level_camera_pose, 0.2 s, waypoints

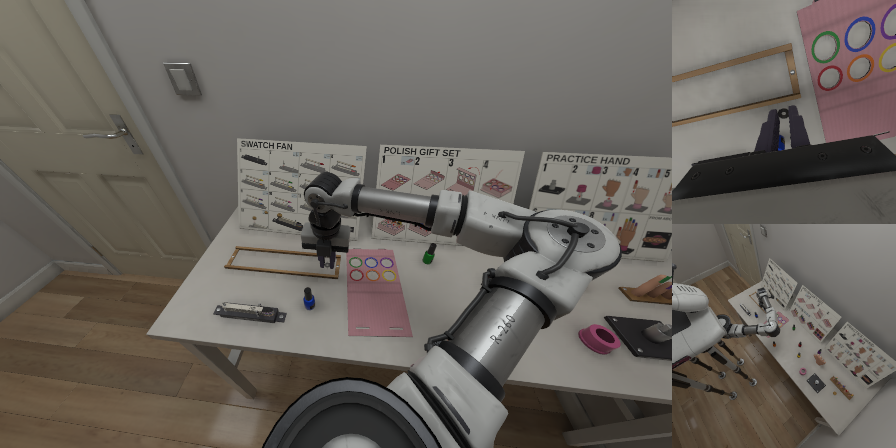R -23 477 375, 0 100 0, 99 0 -12, 15. Base. Camera 546, 0 67 74, 100 0 0
R494619344500600500599500488015 B500500500

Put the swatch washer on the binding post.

R494618344500600499599500488000
